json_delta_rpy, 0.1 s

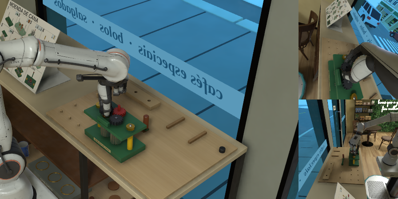R 491 35 170, 0 0 -100, 58 82 0, 35, tips 21 36 176, 34 92 178, 9 93 177, -14 62 80, -31 59 72. Base. Camera -379 -1063 1176, 58 58 -57, 73 -68 5

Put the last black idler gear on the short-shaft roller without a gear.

{"arm": {"position": {"x": -0.3, "y": 0.1, "z": -2.3}, "rotation": {"roll": 0.0, "pitch": 0.0, "yaw": -2.0}, "grip": 0.15}}
